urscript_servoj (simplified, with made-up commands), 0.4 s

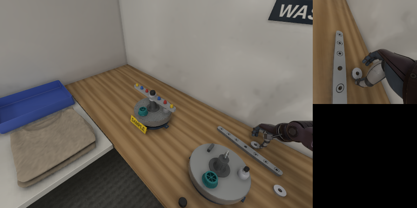R joints 88 28 -113 57 99 -32 5, 671 -140 39, 0 0 -100, 91 42 0, 48, tips 13 9 105, 20 70 105, 6 70 106, -8 34 55, -18 33 50. Torso joints 611. Base. Camera 125 43 543, 66 40 -63, 52 -85 0
servoj([1.5441, 0.4813, -1.9701, 1.0002, 1.7231, -0.5655, 0.0896])
rq_move(102)
set_thumb([0.013, 0.009, 0.105])
set_index([0.020, 0.070, 0.105])
set_middle([0.006, 0.070, 0.106])
set_ring([-0.008, 0.034, 0.055])
set_little([-0.018, 0.033, 0.050])
set_torso([0.611])
set_base([0.000, 0.000, 0.0000])

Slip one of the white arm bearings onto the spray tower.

servoj([1.4920, 0.4638, -1.9578, 0.9600, 1.7167, -0.5371, 0.0692])
set_middle([0.006, 0.070, 0.105])
set_little([-0.017, 0.033, 0.050])
